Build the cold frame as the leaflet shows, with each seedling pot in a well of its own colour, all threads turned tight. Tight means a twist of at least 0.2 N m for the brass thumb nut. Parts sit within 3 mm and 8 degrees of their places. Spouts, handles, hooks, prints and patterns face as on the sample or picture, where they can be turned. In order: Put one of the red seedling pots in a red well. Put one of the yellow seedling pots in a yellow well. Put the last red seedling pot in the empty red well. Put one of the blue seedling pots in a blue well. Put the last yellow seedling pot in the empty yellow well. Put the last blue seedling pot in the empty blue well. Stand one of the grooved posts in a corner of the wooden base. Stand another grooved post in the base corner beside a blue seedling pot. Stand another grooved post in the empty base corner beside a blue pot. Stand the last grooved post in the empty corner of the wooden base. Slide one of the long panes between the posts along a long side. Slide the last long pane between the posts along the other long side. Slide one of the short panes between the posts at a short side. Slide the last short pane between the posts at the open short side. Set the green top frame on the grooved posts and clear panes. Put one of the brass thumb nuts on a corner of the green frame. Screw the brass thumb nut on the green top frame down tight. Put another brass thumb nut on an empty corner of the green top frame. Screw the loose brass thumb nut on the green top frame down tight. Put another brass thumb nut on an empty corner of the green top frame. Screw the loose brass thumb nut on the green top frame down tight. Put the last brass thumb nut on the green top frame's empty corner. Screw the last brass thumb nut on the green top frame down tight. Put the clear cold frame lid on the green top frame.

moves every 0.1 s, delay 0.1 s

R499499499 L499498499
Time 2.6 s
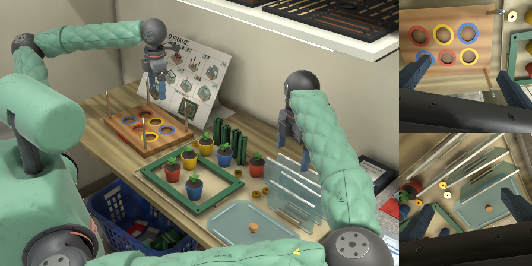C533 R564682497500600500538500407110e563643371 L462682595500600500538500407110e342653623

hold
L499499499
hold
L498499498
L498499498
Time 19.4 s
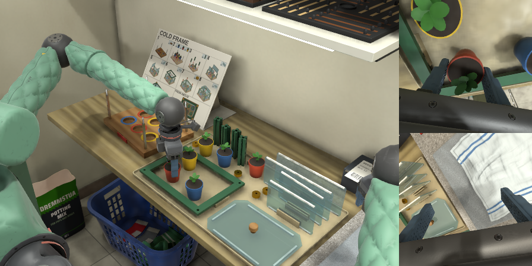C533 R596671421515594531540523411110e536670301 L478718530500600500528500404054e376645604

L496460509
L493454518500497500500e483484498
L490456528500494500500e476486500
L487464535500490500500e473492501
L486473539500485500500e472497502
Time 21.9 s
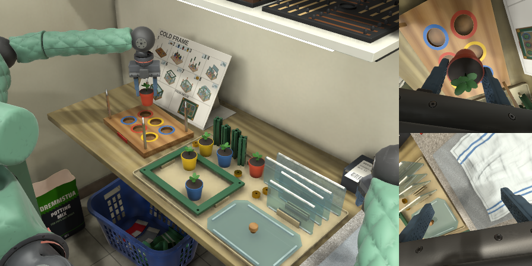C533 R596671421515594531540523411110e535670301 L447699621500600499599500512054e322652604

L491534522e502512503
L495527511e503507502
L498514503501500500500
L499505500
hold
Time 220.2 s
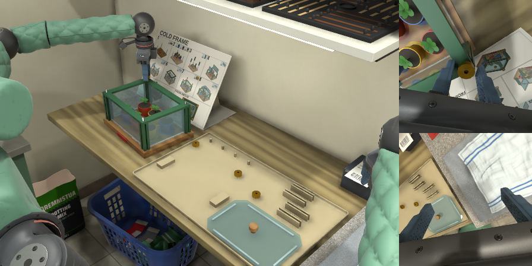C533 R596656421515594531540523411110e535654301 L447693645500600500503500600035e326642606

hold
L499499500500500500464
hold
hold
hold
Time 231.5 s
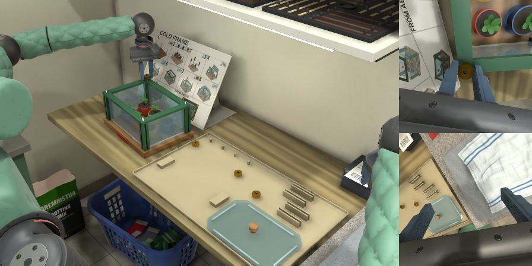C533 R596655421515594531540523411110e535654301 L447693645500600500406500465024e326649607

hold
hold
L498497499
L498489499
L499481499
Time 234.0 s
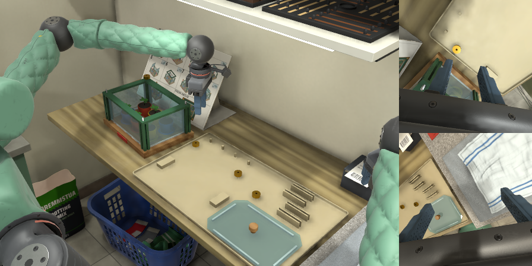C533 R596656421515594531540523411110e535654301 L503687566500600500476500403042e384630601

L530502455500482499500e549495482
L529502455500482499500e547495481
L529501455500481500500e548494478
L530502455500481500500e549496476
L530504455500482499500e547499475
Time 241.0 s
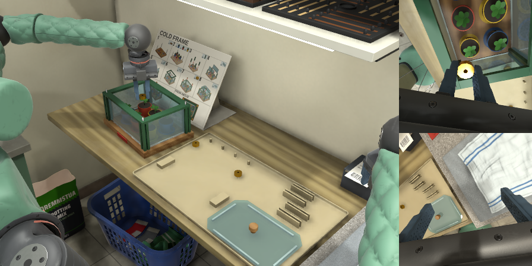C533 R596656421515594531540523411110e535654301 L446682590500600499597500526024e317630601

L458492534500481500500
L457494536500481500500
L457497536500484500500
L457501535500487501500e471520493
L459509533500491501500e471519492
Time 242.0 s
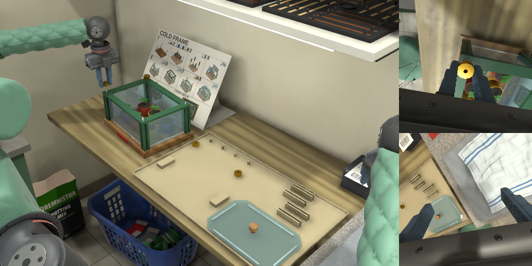C533 R596655422515594531540523411110e536654301 L411688618500600500579500561024e287649594

hold
hold
hold
hold
L500499499
hold
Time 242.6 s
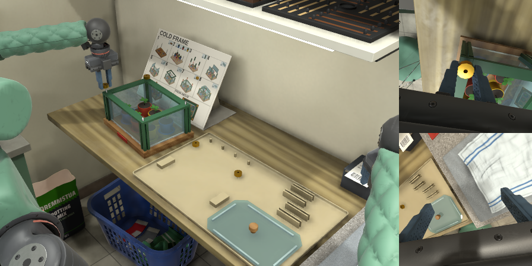C533 R596655422515594531540523411110e536654301 L411689618500600500579500561024e287649594

hold
hold
L500500499
L501503499
L501504499
L500504499
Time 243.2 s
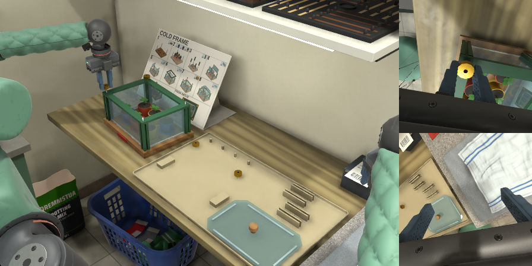C533 R596655421515594531540523411110e536654301 L412690617500600500579500561024e288649594

L499504499
L499506500
L499506499
hold
hold
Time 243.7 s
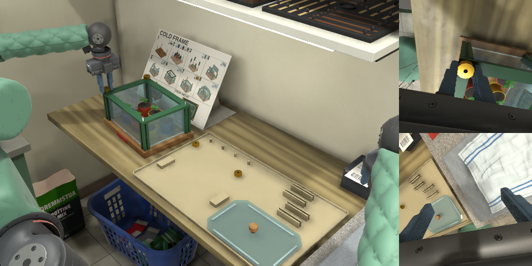C533 R596655422515594531540523411110e536654301 L411692617500600500579500561024e288650594

hold
L500499499500521500500
L500499499500543500500e505497502
L500499499500553500500
L500499499500553500500
L500499499500553499500e505498502
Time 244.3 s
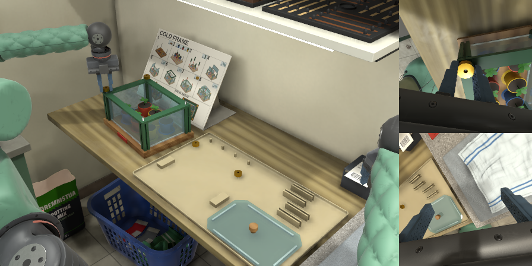C533 R596655422515594531540523411110e536655301 L411692617500600500600500507024e288651594

L500499499500553500500
L500499499500555500500
L500499499500554499500e503498501
L500499499500554500500
L500499499500554500500
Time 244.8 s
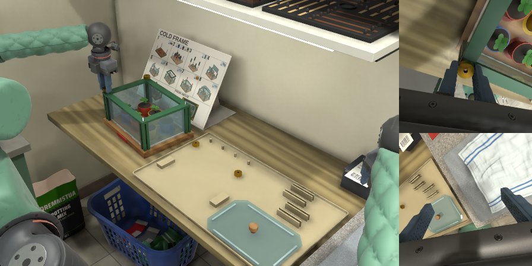C533 R596655422515594531540523411110e536654301 L411692618500600500555501417024e287651594

L500499499499553500500
L500499499499554500500e505496502
L501499499500553499500
L501499499500554499500
L501499499499554500500
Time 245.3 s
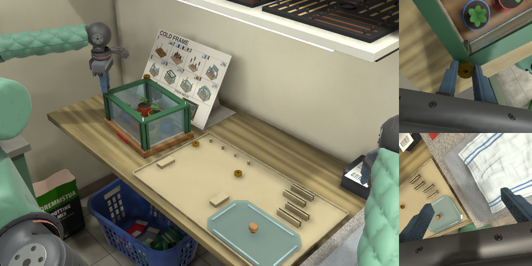C533 R596655422515594531540523411110e536654301 L411692618500600500473500404024e288651595

L501499499499554500500e504497502
L501499498500553499500
L500499498500554499500
L500499498499554500500
L500499498499553500500e504497502
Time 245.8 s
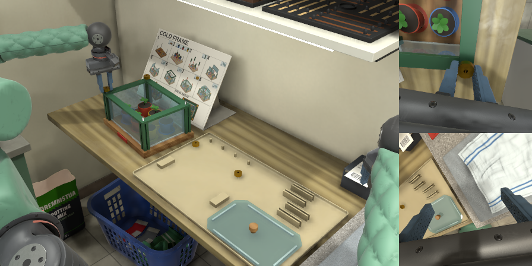C533 R596655422515594531540523411110e536655301 L411692618500600500405500467024e288652595

L501499498499554499500
L500499498500553500500
L500499498500553500500e505497502
L500499498499554500500
L500499498499553500500
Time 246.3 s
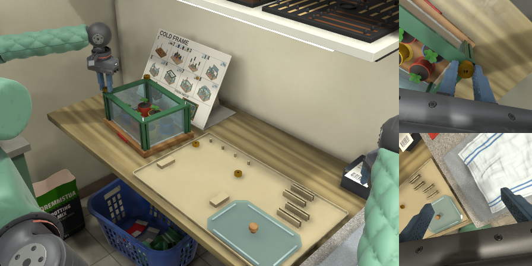C533 R596655422515594531540523411110e536654301 L411692618500600500425500566024e288652595

L500499498499551500500
L500499498499532500500
L500499498500513500500
hold
hold
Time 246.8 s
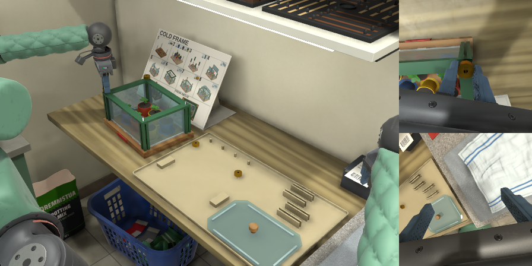C533 R596655422515594531540523411110e536654301 L412692618500600500464500593024e288653595

L499498499
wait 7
L499498499500500500511
hold
hold
L499499499
hold
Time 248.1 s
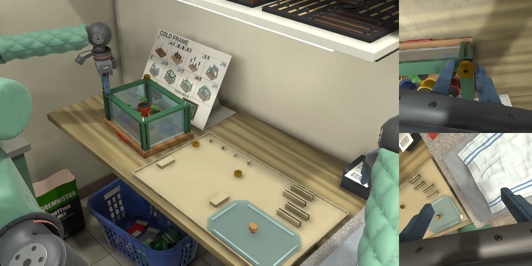C533 R596655421515594531540523411110e535654301 L411692618500600500464500593035e288653595

L499500500500486500500
L500499500500464500500
L500499499500448500500
L499499499500443499500e504495501
L499499499500444499500
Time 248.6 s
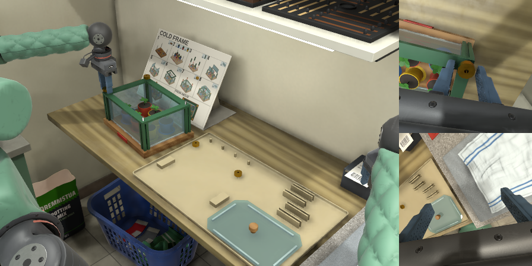C533 R596655422515594531540523411110e536654301 L412693618500600500421500561035e288653595

L499498499500444500500
L499499499500443500500
L499499500500444500500
L499499500500443500500e505496502
L499499500500442500500
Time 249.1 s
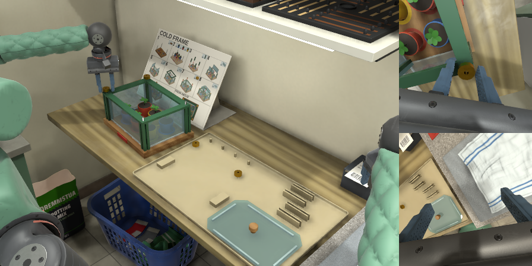C533 R596655421515594531540523411110e536654301 L412693618500600500406500465035e288653595

L499498499500443500500
L498499499500444500500e503496501
L499499499500443500500
L499498500500443500500
L499499500500443500500
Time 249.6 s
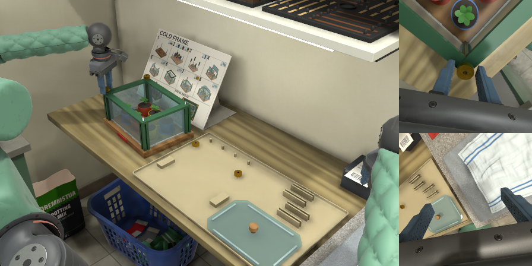C533 R596655421515594531540523411110e536655301 L412692617500600500481500402035e288652595

L499499500500442500500e505496502
L499499499500442500500
L499498499500444500500
L499499499500444500500e505496502
L499499500500444500500
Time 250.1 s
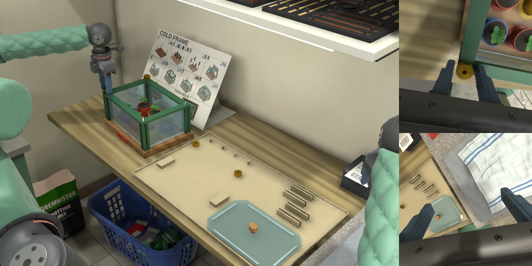C533 R596655421515594531540523411110e536654301 L412693618500600500575500434035e288652595

L499498500500444499500
L499499499500443499500e503497501
L499499499500444500500
L499498499500443500500
L499499500500444500500e505497502
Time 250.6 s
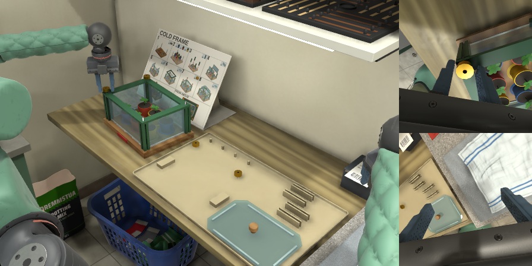C533 R596655421515594531540523411110e535654301 L412692618500600500596500529035e288651595

L499499500500442500500
L499498499500443500500
L499499499500443500500e503495501
L499499500500458500500
L499498500500479500500
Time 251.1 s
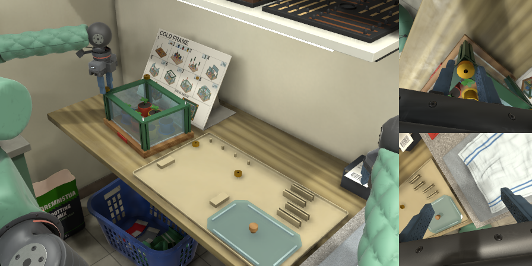C533 R596656422515594531540523411110e536655301 L411693618500600500525500597035e288650594

hold
hold
L499499499500500500465
hold
hold
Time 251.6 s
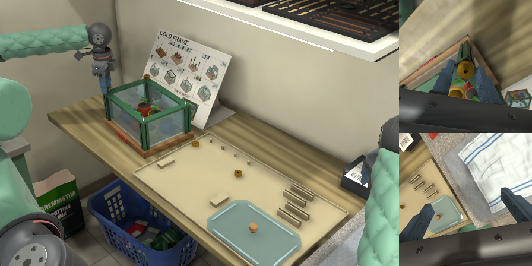C533 R596655422515594531540523411110e536654301 L411692618500600500515500599026e288650594

hold
L499499500501506500500
L499499500500525500500
L499499500500545499500
L499499500500556499500e505499502
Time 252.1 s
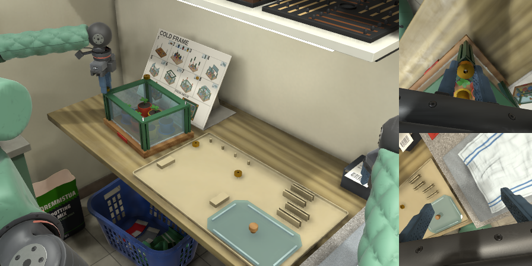C533 R596655421515594531540523411110e536654301 L411692618500600500547500588025e288651595

L499499500500557500500
L499499500500557500500
L499499500500557500500e505497502
L499499500500557500500
L499499500500556500500
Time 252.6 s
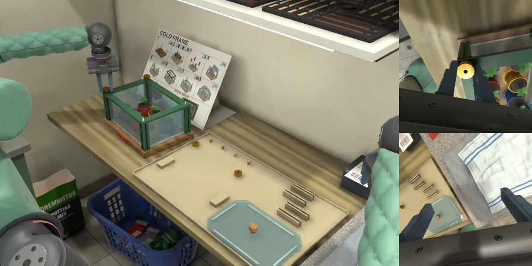C533 R596655421515594531540523411110e536654301 L411693617500600500600500504025e288651595

L500499500500556499500e505498502
L500499500500556499500
L500499500500558500500
L500499500500557500500e504498502
L500499500500556499500
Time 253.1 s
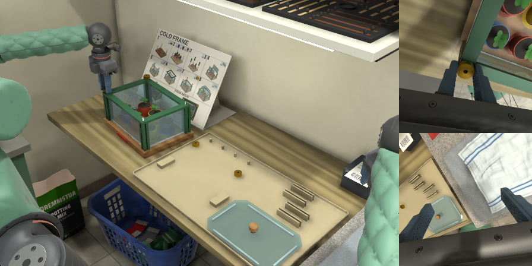C533 R596655422515594531540523411110e536654301 L411693618500600500556500417025e288652595

L500499500500557499500
L500499500500557499500e505498502
L500499499500558499500
L499499499500557500500
L499499499500556500500e504498502
